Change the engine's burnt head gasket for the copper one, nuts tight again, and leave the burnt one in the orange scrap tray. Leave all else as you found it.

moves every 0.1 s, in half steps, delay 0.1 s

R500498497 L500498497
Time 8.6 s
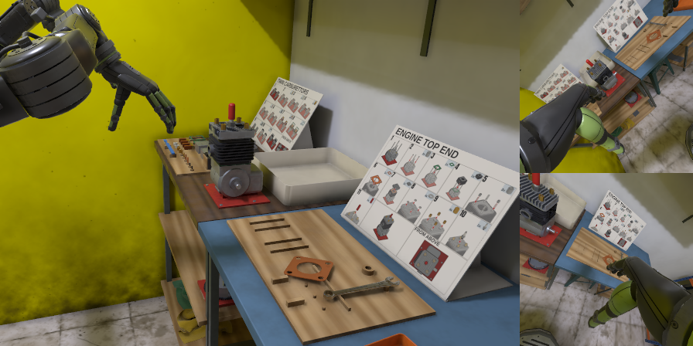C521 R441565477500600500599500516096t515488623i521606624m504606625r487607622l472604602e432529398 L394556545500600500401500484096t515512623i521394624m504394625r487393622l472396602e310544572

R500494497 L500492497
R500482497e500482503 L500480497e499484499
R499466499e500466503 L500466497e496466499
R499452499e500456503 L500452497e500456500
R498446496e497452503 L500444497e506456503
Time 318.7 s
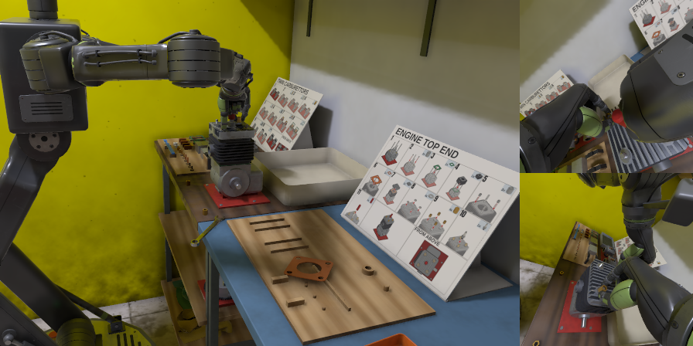C521 R480582559493598518492482598001t515536624i517559626m506545563r490543556l478542551e472528453 L490584581509600497407507465001t515464624i516441626m507455563r490457556l478459551e416552634

hold
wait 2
Rt504511496i501485494
hold
hold
R496498499500502500500t502506499i501492498 L496498499500502500500t501494498i501506498
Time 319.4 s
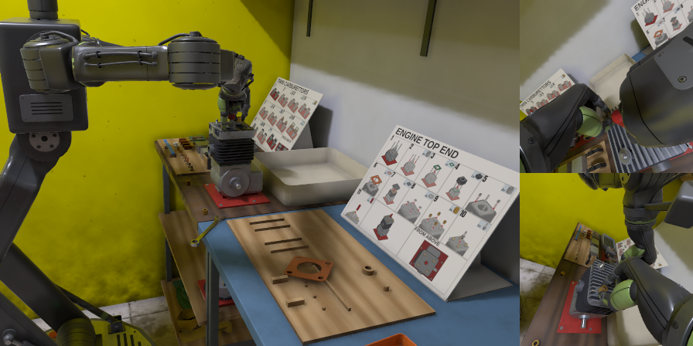C521 R479582559493598518492482598001t515536624i516558626m506545563r490543556l478542551e472529453 L490584581509600497407507465001t515464624i516441626m507455563r490457556l478459551e416552634

R496498499500506500500t500501500i501500500 L496498499500506500500t499500500i500501500
R494498498500520500500t500498500i501502500 L496498499500520500500t500502500i500498500
R496498499498534499500t500496500i500504500 L497498501500534500500t500504500i499496500
R496498499496542501500t500496500i500503500e493450506 L497498501500542500500
R496498501496544501500t500498500e496460511 L499498504500544500500i500498500
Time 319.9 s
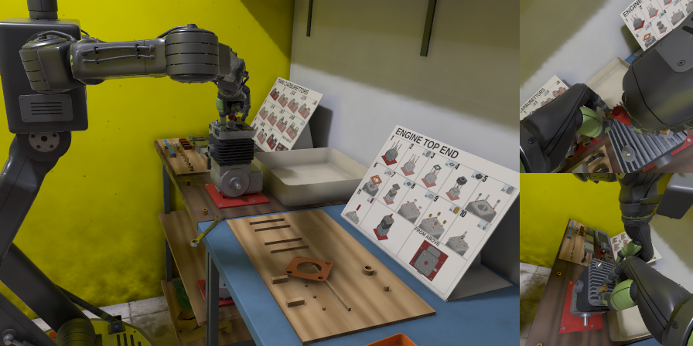C521 R479582558496598518510483598006t515533624i516562626m506545563r490543556l478542551e471521453 L490584581508600496402507483006t514467624i515438626m507455563r490457556l478459551e413553638

R495498502496546501500i500501500 L499498502500544500500m500501503r500501502l500501502
R497498501495546502500i500502500m500500501 L500498500500544500500t501501500m500500504r500501504l500501503
R497498501495552502500m500500502r500499502l500499501 L499500502500550500500m500503506r500503505l501503504e486486516
R497498501492566504500t500499500i499500499m500498504r500497503l501498505 L497498501500564500500m500501507r500501506l501501505
R497496503493578506500m500499507r500498506l500499503 L499496502500576500500m500500504r500500504
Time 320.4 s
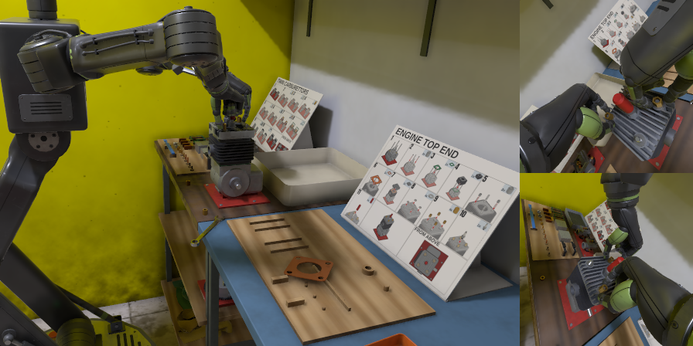C521 R479583558501599513553488584008t515532624i516565626m506545564r490542557l478541552e472518458 L490584581505600494404506529007t515469624i515436626m507457568r490460560l478461555e408550642

R497496503496584505500m500500505r500499504l501498503e512490577 L499496502500582500500m500499504r500499503l500499503
R497498501497584503500i500499500m500500503l501498503 L500498500498584499500r500500502l500500502
R497498501497586501500m500500502r500500502e506488596 L501498498498586499500r500500502
R496500499497594501500m500500502r500500502l501499502 L499498497500594500500m500500502
R496498499499598502500m500500502r500500502l500500502e494502609 L499496497502600501500r500500501
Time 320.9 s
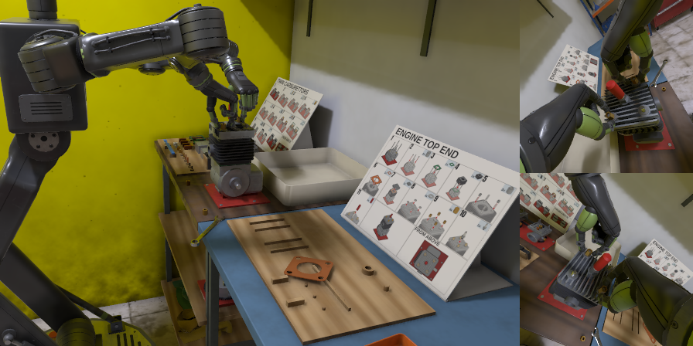C521 R479583559506600507598493520008t514531624i516564626m506543571r490540563l479538557e474516482 L490585582498600492453506588008t515469624i515436626m507457573r490459565l478461559e416551635

R496498501499590502500m500500502r500500502 L499496496500590500500
R496498499498574499500m500500502r500500502 L499496496501574498500e558468423
R494500498498544499500m500500502r500500502l500501501 L497498497501544498500
hold
hold
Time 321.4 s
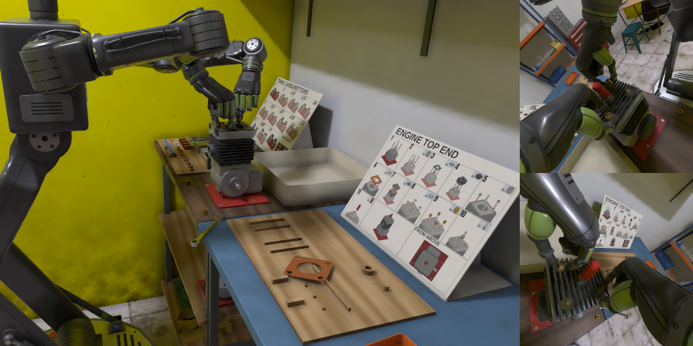C521 R479583558509600502590493458008t514531624i516564626m507543574r490540566l478539559e472519497 L490584581493600494515507599008t515469624i515436626m507457574r490459566l478461559e428546620

R498498499500500500500
hold
hold
L498500499
L500500500
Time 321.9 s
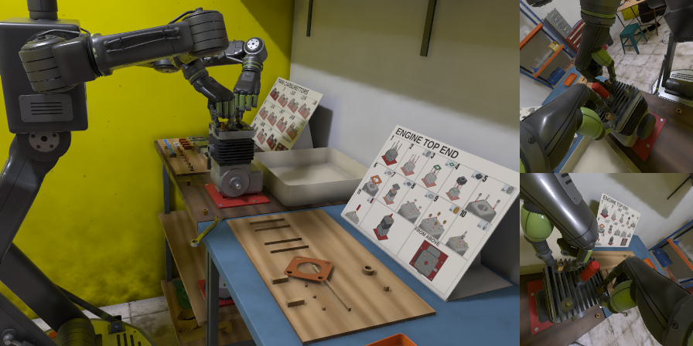C521 R479583559509600502590493458008t514531624i516564626m507543574r490540566l478539560e472519497 L490585582493600494515507599008t515469624i515436626m507457574r490459566l478461559e428546620

R498498499
hold
hold
R499498497500498500500t500503501i500495500 L497498497500516500500t500497501i501507500
R499498497500494500500 L497498497500530500500
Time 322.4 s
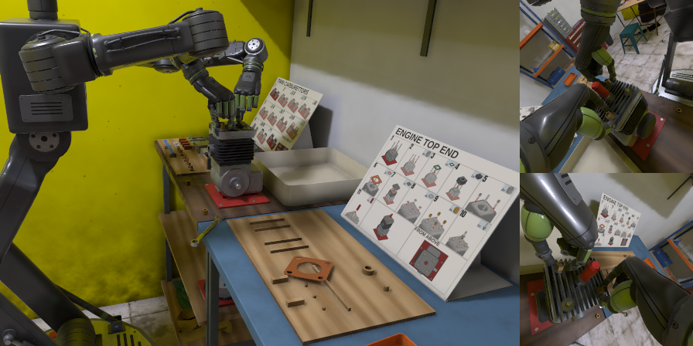C521 R479583559508600502591493458007t514531624i516563626m507543574r490540566l478539560e472519497 L490585582493600494520507598007t515469624i516437626m507457574r490459566l478461559e429545618

Rt500504500i500494500 L497496497502520501500t500496500i501507499
R499498497500494500500t500506500i500496500 L498498499502502501500t500494500i500502499
R498498499500484500500t500503499i500497499e501490485 L497498501501484498500
R498498499500468500500t501508497i501493497m500500499r500500499l501500499 L495498502501466498500t500497499i501507498
R499500497500446500500t501512495i502488495m500500497r500500497l501500497 L495498502500440500500t500494497i501513496m500500498r500500498l501500499e452524572
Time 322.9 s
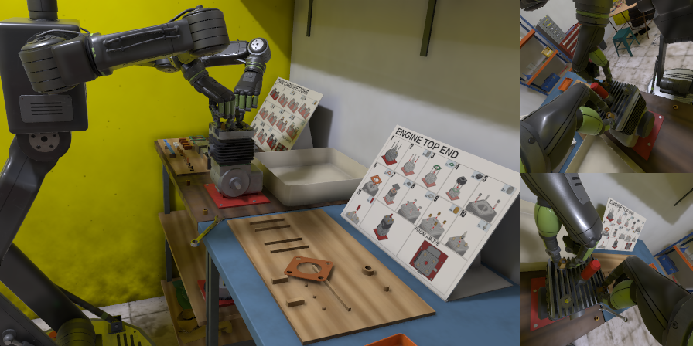C521 R479583559508600504596493472002t515534625i516558626m507543574r490540566l479539559e473517493 L491585582494600495516506599001t515464625i516439626m507457574r490459566l478461559e428546619

R499498497500426500500t501514495i502487495 L496498501500418500500t502490495i503518494m500500497r500500497l501500497
R499496497500414500500t501513496m500500497r500500497l501500497 L496498501498406499500t502489496m500500497
R499498497500412500500m500500497r500500497l501500498e501504403 L495498502498404499500m500500497r500500497l501500497e431504573
R499498497503416499500m500500497l500500498 L493498502498408499500i502515495m500500497r500500497
R499498497503422497500m500500497r500500497l500500498 L494498500499414497500m500500497l500500498
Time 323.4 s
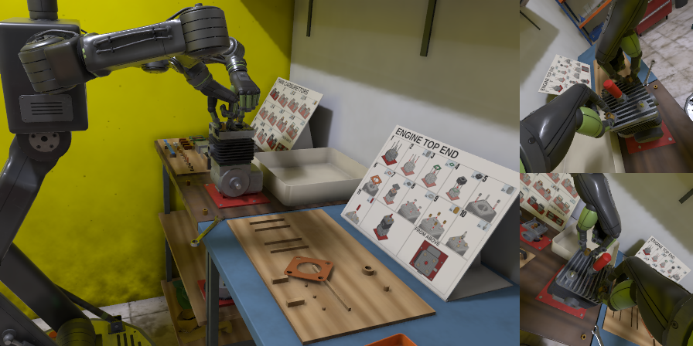C521 R479583558503600508588493547001t515535624i516558625m507543569r490540561l479539555e474517470 L491585582500600492438506578000t514464624i517442626m507457570r490460561l479461555e411548640

R499498497504424495500e490510428 L494498498500418500500m500500497r500500497l500500498e473502520
R499498497506422496500m500500497r500501497l500501498 L494498498500418500500e492534499
R497498497508426496500e485490454 L494498498498420499500t503488497m500500497r500499497l500499498e503544486
R499498497507440498500m500500497r500501498l500501498 L494498498499434497500
R499498497507454498500 L496498499501446498500t504488496m500500497
